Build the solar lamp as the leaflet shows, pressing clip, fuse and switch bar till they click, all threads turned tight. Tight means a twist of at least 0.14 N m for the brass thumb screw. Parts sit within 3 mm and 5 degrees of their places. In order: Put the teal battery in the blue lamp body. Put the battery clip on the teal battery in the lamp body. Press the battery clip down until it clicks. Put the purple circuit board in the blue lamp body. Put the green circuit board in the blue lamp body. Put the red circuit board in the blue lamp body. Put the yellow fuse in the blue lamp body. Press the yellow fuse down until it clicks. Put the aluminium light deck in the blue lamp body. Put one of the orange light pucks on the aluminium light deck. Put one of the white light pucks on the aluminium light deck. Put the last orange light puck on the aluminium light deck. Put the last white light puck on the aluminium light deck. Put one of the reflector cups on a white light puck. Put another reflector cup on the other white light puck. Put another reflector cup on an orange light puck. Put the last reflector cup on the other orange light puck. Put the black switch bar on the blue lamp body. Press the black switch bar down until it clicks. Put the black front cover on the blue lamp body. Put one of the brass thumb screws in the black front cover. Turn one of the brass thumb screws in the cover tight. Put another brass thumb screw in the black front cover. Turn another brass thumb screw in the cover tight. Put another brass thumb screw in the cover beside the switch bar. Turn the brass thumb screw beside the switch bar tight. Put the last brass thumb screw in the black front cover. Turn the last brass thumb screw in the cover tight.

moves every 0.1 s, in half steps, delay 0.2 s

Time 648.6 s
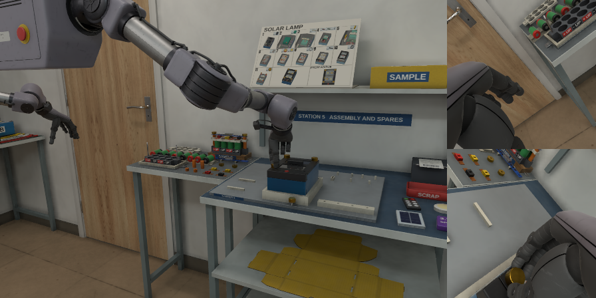C514 R543582526500600498523502597013t514533624i522564625m505560625r489540561l473538555e487511443 L330569604500600500451500413096t515512623i526395624m505394625r484394622l460398603e254500536

R496500505503598499500
R497500505501606498500
R497498505501612498500t504516495r500501498l500501498
R499498506501614498500
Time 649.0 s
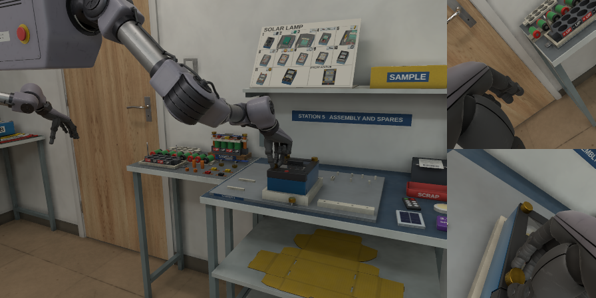C514 R543582526499600500578501563013t514533624i522564626m505560625r488541558l473539553e475524446 L330569604500600500451500413096t515512623i526395624m505394625r484394622l460398603e254500536

R499498506501614498500
R501498507500612500500
R502498505498614499500
R504498506498612499500t503512496i499494498m500494497
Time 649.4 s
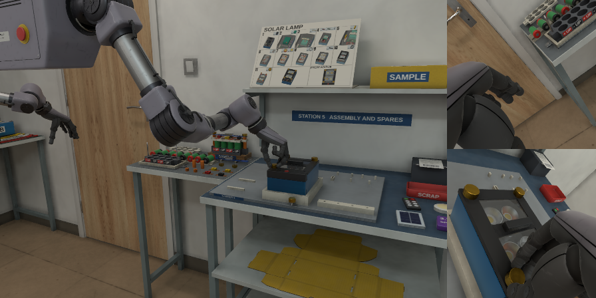C514 R542582526499600501600501490013t514533624i522564626m505560625r488542556l472540551e466537467 L330569604500600500451500413096t515512623i526395624m505394625r484394622l460398603e254500536

R504498506498610499500t501504499i500498499m500498499
R504498506498604499500t501500500i500501500m500501500
R502498505498570499500t501500500
R501498503498522499500t501500500i500501500m500501500
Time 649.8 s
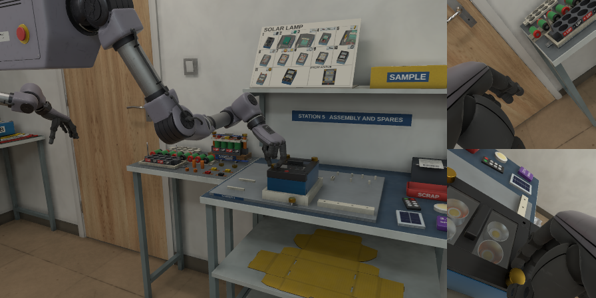C514 R542582526500600501564501423015t514532624i522564625m505560625r488542556l472540551e469537491 L330569604500600500451500413096t515512623i526395624m505394625r484394622l460398603e254500536

R498500499500464500500t500499500i500502500
R500500500500418500500t500497500i500504500m500502499
R500500500500394500500t500495500i500505500m500506499r500499503l500499502
R500500500500392500500i500503500m500506499r500499505l500499504
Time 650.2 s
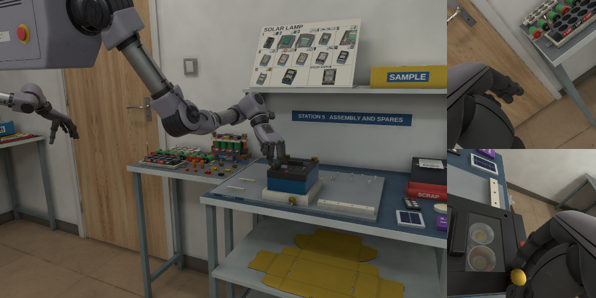C514 R543582527500600500562500422018t515531624i522566625m505563626r488542556l472540551e467538486 L330569604500600500451500413096t515512623i526395624m505394625r484394622l460398603e254500536

R498500499501390498500i500501500m500504500r500498506l501498505
R499500497503388499500i500499500r500499506l500499505
R499500497502390501500m500499500r500499505l500499504
R501498498502388501500i500499500l500500503
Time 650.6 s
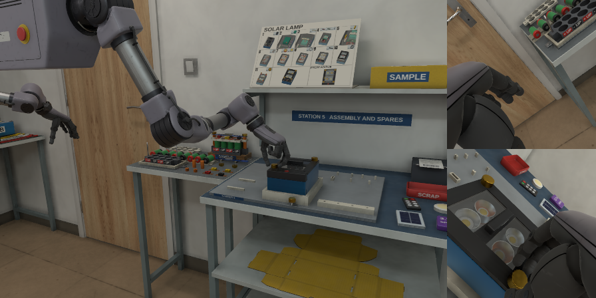C514 R542582527500600499599500487028t515527624i522569625m505569625r489540562l473538556e467536463 L330569604500600500451500413096t515512623i526395624m505394625r484394622l460398603e254499536

R499498497502390501500
R499500497502390501500
R501500498502400501500
R503498499501410503500
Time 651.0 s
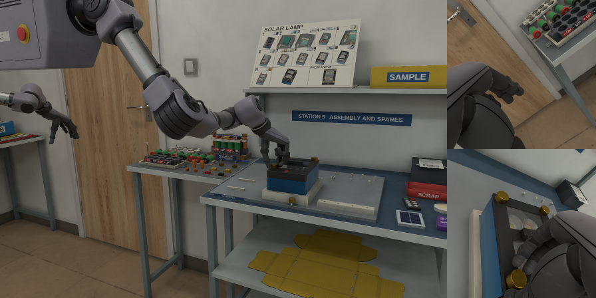C514 R542582526500600499578500562027t515526624i522568625m505568625r489540566l473538559e478521443 L330569604500600500451500413096t515512623i526395624m505394625r484394622l460398603e254499536

R503500499501412503500
R505498498501412503500
R504498500501412503500
R503498499501402503500t500499500
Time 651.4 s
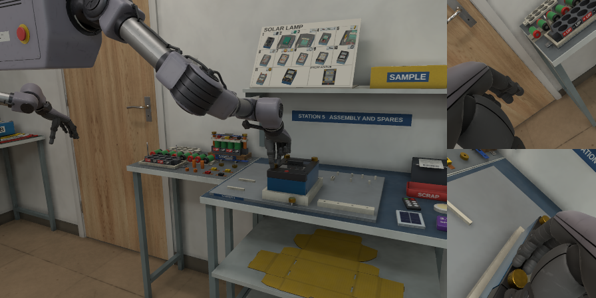C514 R542582526501600499525501597027t515526624i522568625m505568625r489540566l473538559e488511444 L330569604500600500451500413096t515512623i526395624m505394625r484394622l460398603e254500536

R501498503501394503500
R501498503501390503500
R501498503499390502500t500501500i500498500m500499500
R499500502499390502500t500505500i500495500m500495500
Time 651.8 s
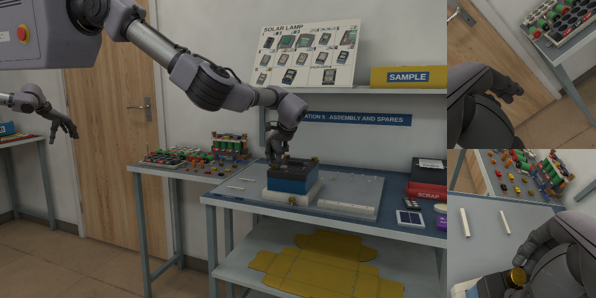C514 R543582526501600500456501590027t515526624i522568625m505568625r489540566l473538559e494515463 L330569604500600500451500413096t515512623i526395624m505394625r484394622l460398603e254500536

R498498504496396503500
R496496505496434503500t500504500i500499500m500495500
R495496502496472503500t500504500m500495500
Rt500504500m500495500
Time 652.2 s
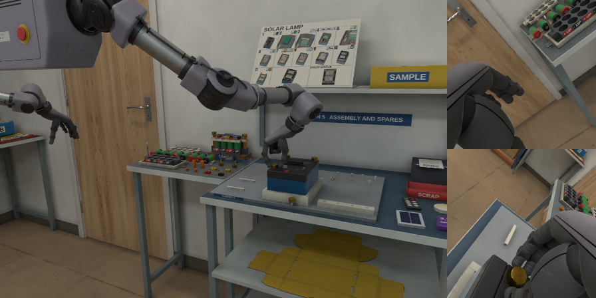C514 R543582526501600501407500538020t515530624i522566626m505564625r489540566l473538559e496513491 L330569604500600500451500413096t515512623i526395624m505394625r484394622l460398603e254500536

Rt500499500m500495500
Rt501504499i500496499m500498499
Rt501510497i499493499m500496498r500501498l500500498
Rt502517495i499491498m500495497r500500497
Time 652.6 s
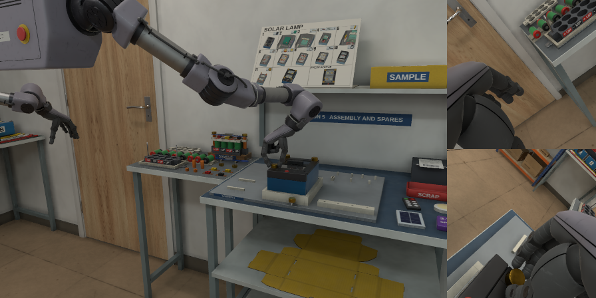C514 R543582526500600500405500532018t515530625i522566626m505560626r489540566l473538559e496513493 L330569604500600500451500413096t515512623i526395624m505394625r484394622l460398603e254500536

Rt501513496i500495498m500495497l500500497
R501502498500524500500i500494498m500494497r500500497
R501502498500566500500r500500497l500500498
R499500497500598500500t501512496l500500498
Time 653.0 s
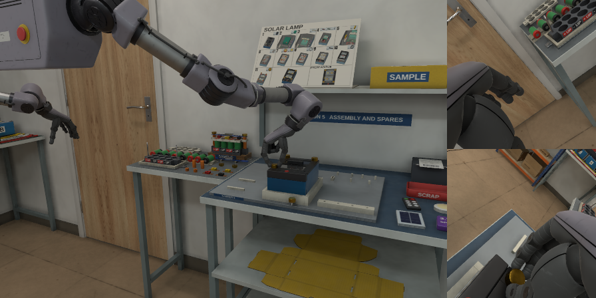C514 R543582526500600500406500533014t515532624i522563625m505560625r489540563l473538557e496513491 L330569604500600500451500413096t515512623i526395624m505394625r484394622l460398603e254500536

R497500496500608500500t501513496i499492498m500493498r500500497l500500498
R496500498502610501500t502515496i499491498m500492497l500501498
R496500498503612499500t503516495r500501497l500501498
R496500498503608499500l500501498
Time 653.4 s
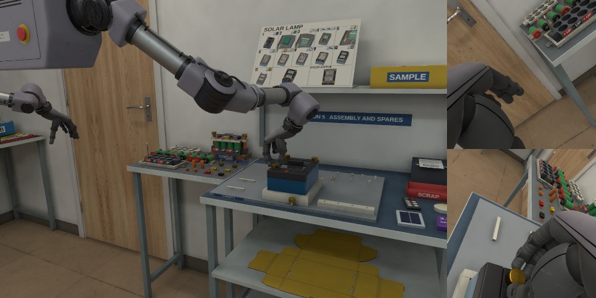C514 R543582526500600498446502584014t514533624i522563625m505560625r489540559l473538554e493514461 L330569604500600500451500413096t515512623i526395624m505394625r484394622l460398603e254499536

R496502500503598499500r500501498l500501498
R496502500502590501500
R495500502503590499500
R496500503503588499500i499491497r500502499l500501499
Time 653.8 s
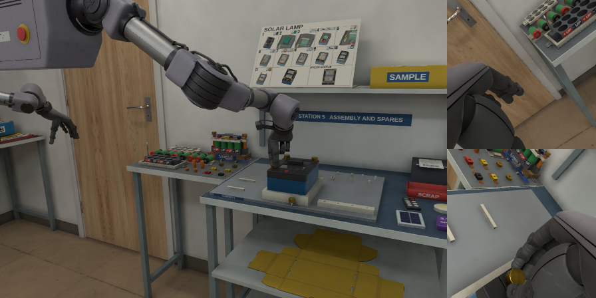C514 R543582526500600499516501599014t514533624i522563625m505560625r488541557l472539552e488511443 L330569604500600500451500413096t515512623i526395624m505394625r484394622l460398603e254500536

R496500505503594499500
R497500505501602498500
R498500504501608498500
R498500504501610498500
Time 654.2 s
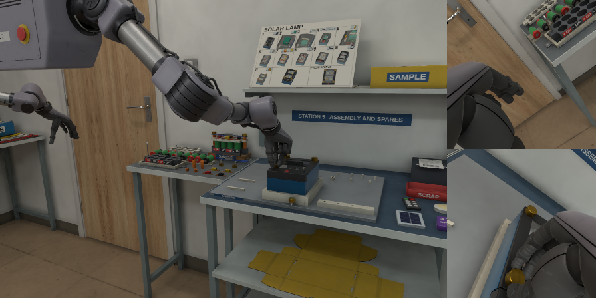C514 R543582526499600500572501569014t514533624i522563625m505560625r488543556l472540551e477522444 L330569604500600500451500413096t515512623i526395624m505394625r484394622l460398603e254500536

R500500504500612500500
R500500504498612499500
R502500505498612499500
R502500505498614499500
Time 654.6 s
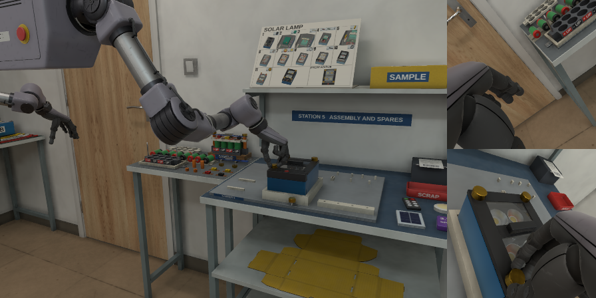C514 R542582526499600501600501500014t514533624i522563625m505560625r488543556l472540551e467536463 L330569604500600500451500413096t515512623i526395624m505394625r484394622l460398603e254500536

R502498505498614499500t502509498i500496499m500496499
R502498505497612501500t501500500i500501500m500500501
R502498505497590501500m500501500
R501500503498546499500t500499500i500501500
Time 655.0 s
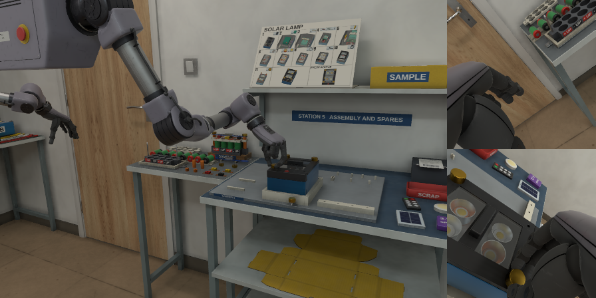C514 R542582526500600501570500429014t514532624i522563625m505560625r488543556l472540551e468537489 L330569604500600500451500413096t515512623i526395624m505394625r484394622l460398603e254500536

R499502502500490500500t500499500i500501500m500500499
R499502502500436500500t500499500m500500499
R500500500500402500500t500495500i500505500m500504499
R498500499500390500500m500506499r500498504l500499504
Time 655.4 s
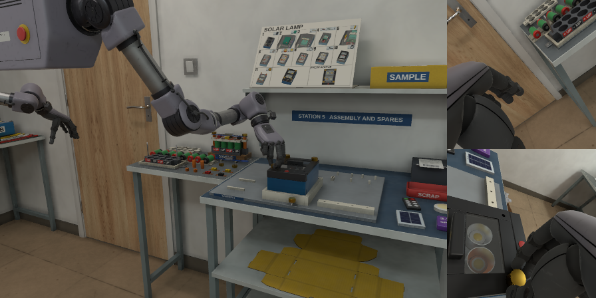C514 R543582527500600500555500417018t514531624i522565625m505563626r488543556l472540551e468537489 L330569604500600500451500413096t515512623i526395624m505394625r484394622l460398603e254500536

R498498499500390500500t501496500i500503500r500499505l501497505
R499500497500388500500m500502500r500499505l501498506
R499500497503390499500i500499500r500499506l500499505
R501500498502390501500
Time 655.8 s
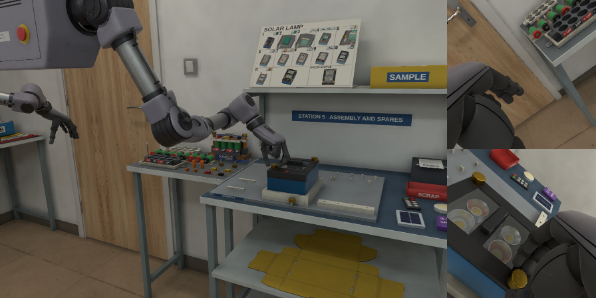C514 R542582527500600499598500478028t514526624i522569625m505569625r488542559l473538555e466537466 L330569604500600500451500413096t515512623i526395624m505394625r484394622l460398603e254499536

R501500498502390501500r500499504l500500502
R501500498502392501500r500499502l500500501
R501498498504396502500
R502498496502404501500
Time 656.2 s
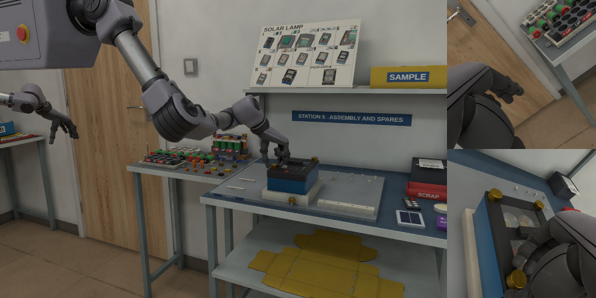C514 R542582526500600499584500554027t515526624i522568625m505568625r489541565l473538559e476523445 L330569604500600500451500413096t515512623i526395624m505394625r484394622l460398603e254499536

R504500497501410503500
R504502497501412503500
R503500499501412503500
R504500497499408502500
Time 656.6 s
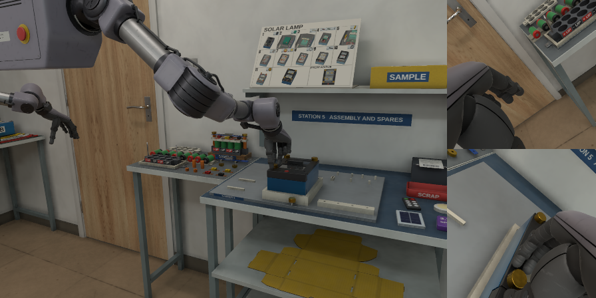C514 R542582526500600499532501595027t516526624i522568625m505568625r489540566l473538559e487511443 L330569604500600500451500413096t515512623i526395624m505394625r484394622l460398603e254500536

R503498499499400502500
R502498501501392503500t499499500
R501498503501388503500t499499500
R501500503499390502500
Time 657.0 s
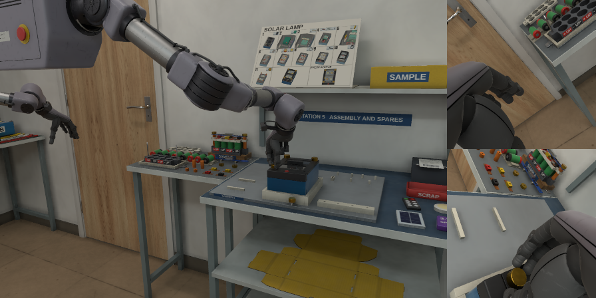C514 R543582526501600499465501594027t515526624i522568625m505568625r489540566l473538559e493514459 L330569604500600500451500413096t515512623i526395624m505394625r484394622l460398603e254500536

R499500502498390504500
R496498505498412504500
R493496505496454503500
hold
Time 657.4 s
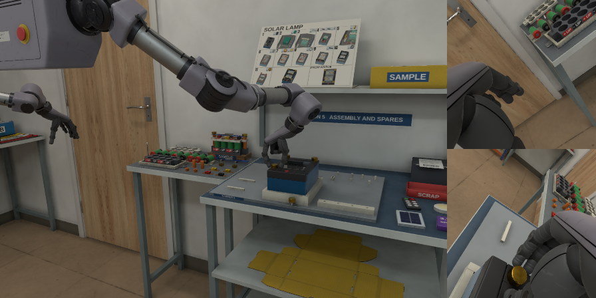C514 R544582526501600501410500543027t515526624i522568625m505568625r489540566l473538559e496514489 L330569604500600500451500413096t515512623i526395624m505394625r484394622l460398603e254500535

R497500496496498503500
hold
hold
hold
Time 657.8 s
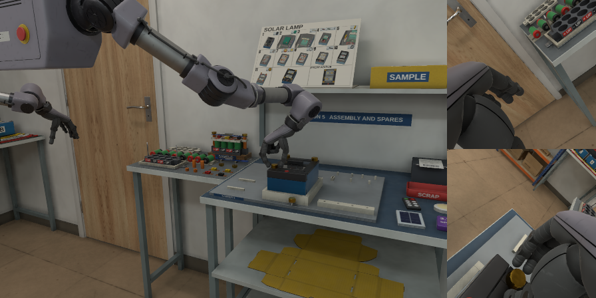C514 R543582526500600500405500532027t515526624i522568625m505568625r489540566l473538559e496513493 L330569604500600500451500413096t515512623i526395624m505394625r484394622l460398603e254500536

hold
hold
Rt500501500i500498500
R501500498t500505500i500495500m500496501
hold
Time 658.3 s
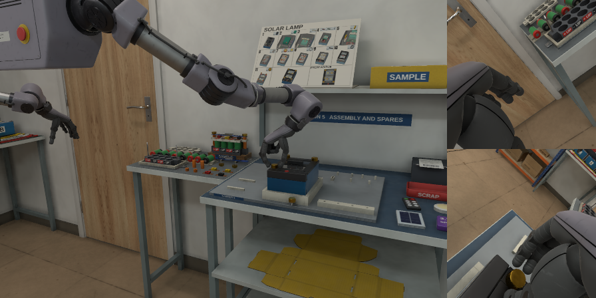C514 R543582526500600500405500532027t515526624i522568625m505568625r489540566l473538559e496513493 L330569604500600500451500413096t515512623i526395624m505394625r484394622l460398603e254500536

Ri500495500m500496500
Rt500504500i499495500m500494500
Rt500504500i500499500m500494500
Rt500499500
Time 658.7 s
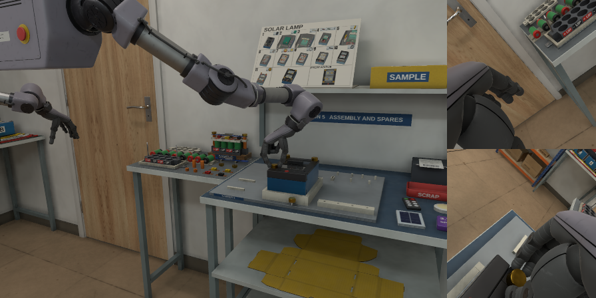C514 R543582526500600500405500532018t515530624i522563626m505563625r489540566l473538559e496513493 L330569604500600500451500413096t515512623i526395624m505394625r484394622l460398603e254500536

Rt501510497i499493498m500496498r500500499
Rt502521493i499487496m500491495r500500497l500500497
Rt503529488i499483494m500487492
Rt502521493i499488496m500491495r500500497
Rt503520493r500500497l500500498
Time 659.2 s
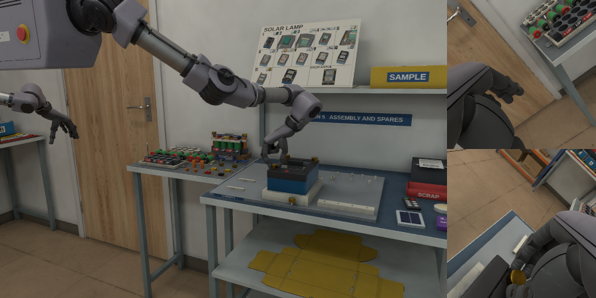C514 R543582526500600500405500532014t514533624i522562626m505561625r489540563l473538557e496513493 L330569604500600500451500413096t515512623i526395624m505394625r484394622l460398603e254500536

R500498500500502500500l500500498
R500498500500512500500r500500497l500500498
R500498500500524500500
R500500500501530498500r500501497l500501498
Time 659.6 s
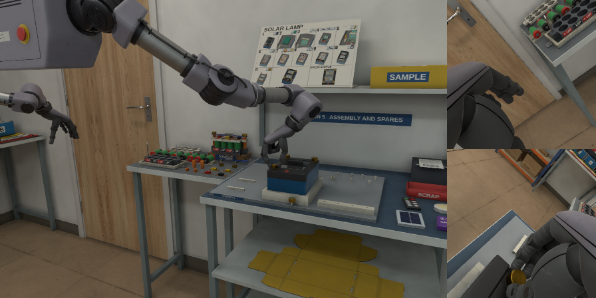C514 R543582526500600500406500535014t514532624i522562626m505561625r489540560l473538555e496513492 L330569604500600500451500413096t515512623i526395624m505394625r484394622l460398603e254500536

R500500500500530500500t503521492i499487495m500490495l500501498
R500498500500530500500t503520493i499488496m500491496r500501498l500501498
R500498500502534501500t504523491i499487495m500489495r500501499l500501498
R500500500503544499500r500501499
